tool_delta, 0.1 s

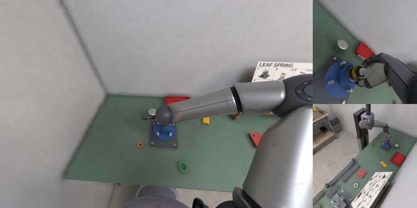R 47 470 302, 0 100 -1, 29 1 96, 39, tips 13 14 104, 20 66 105, 5 66 105, -8 35 52. Base. Head 4 49. Camera 646, 0 75 66, 100 0 0

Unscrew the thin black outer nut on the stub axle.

R500501500499500572499t500500500i500499500m500499500r500499503 B500500500
